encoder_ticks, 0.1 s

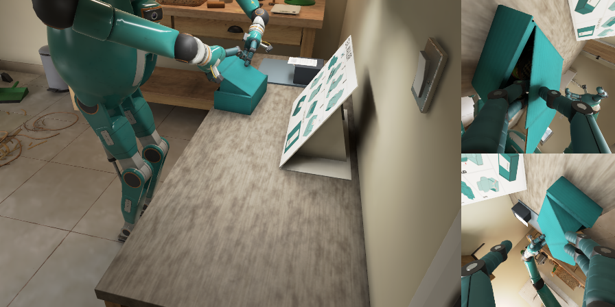R joints 79 85 -87 114 -17 19 -44, 474 -150 981, 33 82 -47, -73 -8 -67, 85, tips 0 -51 146, 12 51 147, -12 50 147. L joints 79 61 -87 90 -27 42 -64, 481 70 907, -5 -84 -54, 41 -51 76, 1, tips 0 9 142, 12 -9 146, -12 -10 145. Torso joints 475. Base. Camera 721 -1191 1383, -18 80 -57, 97 24 2
2948,3014,1056,3349,1855,2262,1545,85,0,-51,146,12,51,147,-12,50,147,2949,2740,1063,3068,1745,2524,1321,1,0,9,142,12,-9,146,-12,-10,145,475,0,0,2048

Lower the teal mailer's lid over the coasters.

3171,2994,861,3383,1670,2229,1846,88,0,-53,146,12,52,147,-12,52,147,2941,2745,1064,3084,1732,2497,1305,0,0,-6,135,12,17,132,-12,1,140,476,0,0,2048
